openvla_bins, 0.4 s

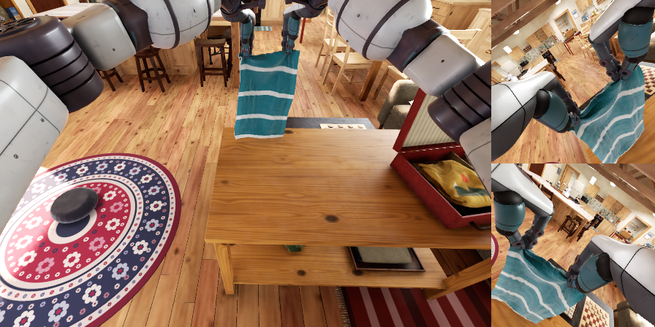R 154 -421 757, -5 57 82, -20 -81 55, 0, tips 22 49 154, 31 63 155, 7 61 154. L 5 -415 767, 6 57 82, -22 81 -55, 0, tips 22 -45 153, 31 -62 155, 7 -62 153. Base. Head 0 45. Camera 1450, 0 -71 -71

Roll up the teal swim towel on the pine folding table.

128 159 125 128 128 128 1 128 128 128 128 128 128 128 128 128 128 159 126 128 128 128 0 128 128 128 128 128 128 128 128 128 128 128 128 128 128
